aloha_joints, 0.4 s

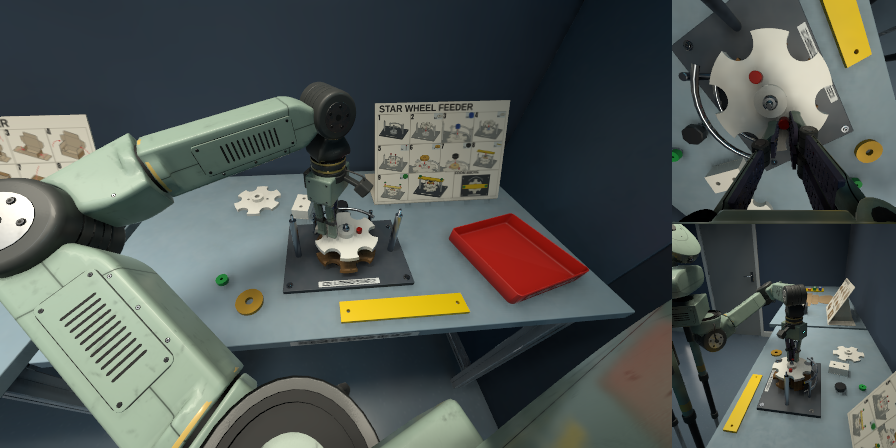R joints -37 112 70 116 61 97 55, 570 -179 106, 0 0 -100, -64 77 0, 13. Torso joints 607. Base. Head -25 43. Camera 231 -35 461, 66 -31 -69, -43 -90 0
[-0.644, 1.949, 1.216, 2.031, 1.073, 1.698, 0.965, 0.10, 0.607, 0.000, 0.000, 0.000, -0.440, 0.758]

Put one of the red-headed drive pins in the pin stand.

[-0.637, 1.991, 1.155, 1.963, 1.016, 1.758, 0.984, 0.00, 0.607, 0.000, 0.000, 0.000, -0.440, 0.758]
